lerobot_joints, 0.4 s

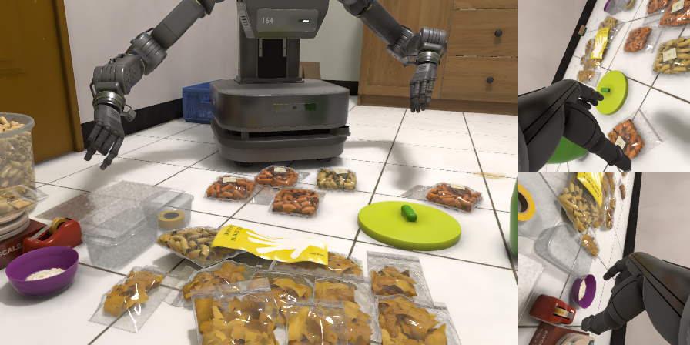R joints 11 47 -5 73 48 -36 -55, 552 -534 171, 30 -53 -79, 86 52 -2, 43, tips 12 2 104, 13 77 105, 6 37 62, -8 34 55, -18 33 50. L joints -17 53 6 122 62 -60 -37, 407 310 231, 18 14 -97, -62 79 -1, 81, tips 13 10 103, 18 -89 104, 3 -90 105, -10 -90 102, -24 -88 86. Torso joints 106. Camera 1429 -384 428, -92 21 -32, 22 98 0
{"right_j1.pos": 11.1, "right_j2.pos": 46.5, "right_j3.pos": -4.8, "right_j4.pos": 72.6, "right_j5.pos": 48.0, "right_j6.pos": -35.7, "right_j7.pos": -54.6, "right_grip.pos": 53, "right_thumb_x.pos": 12.4, "right_thumb_y.pos": 1.5, "right_thumb_z.pos": 104.5, "right_index_x.pos": 12.8, "right_index_y.pos": 76.8, "right_index_z.pos": 105.1, "right_middle_x.pos": 5.6, "right_middle_y.pos": 37.0, "right_middle_z.pos": 62.0, "right_ring_x.pos": -8.5, "right_ring_y.pos": 33.5, "right_ring_z.pos": 55.0, "right_little_x.pos": -18.0, "right_little_y.pos": 32.5, "right_little_z.pos": 50.0, "left_j1.pos": -16.6, "left_j2.pos": 52.5, "left_j3.pos": 6.4, "left_j4.pos": 122.1, "left_j5.pos": 62.4, "left_j6.pos": -59.8, "left_j7.pos": -36.5, "left_grip.pos": 100, "left_thumb_x.pos": 12.8, "left_thumb_y.pos": 10.4, "left_thumb_z.pos": 103.3, "left_index_x.pos": 17.7, "left_index_y.pos": -89.0, "left_index_z.pos": 104.2, "left_middle_x.pos": 3.4, "left_middle_y.pos": -89.5, "left_middle_z.pos": 105.2, "left_ring_x.pos": -10.5, "left_ring_y.pos": -90.1, "left_ring_z.pos": 102.1, "left_little_x.pos": -23.5, "left_little_y.pos": -87.9, "left_little_z.pos": 85.7, "t1.pos": 106.5}

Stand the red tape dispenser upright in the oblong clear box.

{"right_j1.pos": 12.2, "right_j2.pos": 50.2, "right_j3.pos": -6.5, "right_j4.pos": 66.1, "right_j5.pos": 64.6, "right_j6.pos": -25.3, "right_j7.pos": -77.1, "right_grip.pos": 53, "right_thumb_x.pos": 12.5, "right_thumb_y.pos": 2.3, "right_thumb_z.pos": 104.1, "right_index_x.pos": 12.9, "right_index_y.pos": 76.2, "right_index_z.pos": 104.8, "right_middle_x.pos": 5.5, "right_middle_y.pos": 37.0, "right_middle_z.pos": 61.5, "right_ring_x.pos": -8.5, "right_ring_y.pos": 33.6, "right_ring_z.pos": 54.5, "right_little_x.pos": -17.4, "right_little_y.pos": 32.5, "right_little_z.pos": 49.4, "left_j1.pos": -16.6, "left_j2.pos": 52.6, "left_j3.pos": 6.4, "left_j4.pos": 122.2, "left_j5.pos": 62.5, "left_j6.pos": -59.9, "left_j7.pos": -36.4, "left_grip.pos": 100, "left_thumb_x.pos": 12.8, "left_thumb_y.pos": 10.4, "left_thumb_z.pos": 103.3, "left_index_x.pos": 17.7, "left_index_y.pos": -89.0, "left_index_z.pos": 104.2, "left_middle_x.pos": 3.4, "left_middle_y.pos": -89.5, "left_middle_z.pos": 105.2, "left_ring_x.pos": -10.5, "left_ring_y.pos": -90.1, "left_ring_z.pos": 102.1, "left_little_x.pos": -23.5, "left_little_y.pos": -87.9, "left_little_z.pos": 85.7, "t1.pos": 105.7}
